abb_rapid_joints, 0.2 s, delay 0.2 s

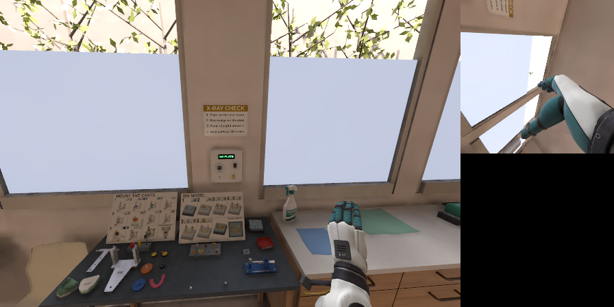R joints 8 8 117 -77 -29 34, 496 -330 458, 65 -76 -6, 41 29 86, 96, tips 15 -12 123, 21 106 124, 4 106 125, -13 107 122, -28 104 102. Torso joints 458. Base. Head 3 13. Camera 84 1 772, 97 5 -23, 6 -100 0
MoveAbsJ [8.1,8.2,116.9,-77.1,-29.2,34.0], vmax, fine, tool0;
g_MoveTo 96.0;
Set_thumb [15.0,-12.1,123.1];
Set_index [21.1,105.7,124.2];
Set_middle [4.0,106.4,125.3];
Set_ring [-12.5,106.8,121.6];
Set_little [-28.2,104.4,102.2];
Set_torso [457.7];
Set_base [0.0,0.0,0.0];
Set_head [3.2,13.4];

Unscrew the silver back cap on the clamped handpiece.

MoveAbsJ [10.9,4.2,113.5,-64.2,-50.4,57.3], vmax, fine, tool0;
Set_thumb [14.9,-12.0,123.1];
Set_index [21.1,105.6,124.3];
Set_middle [3.9,106.3,125.3];
Set_ring [-12.6,106.7,121.6];
Set_little [-28.2,104.3,102.2];
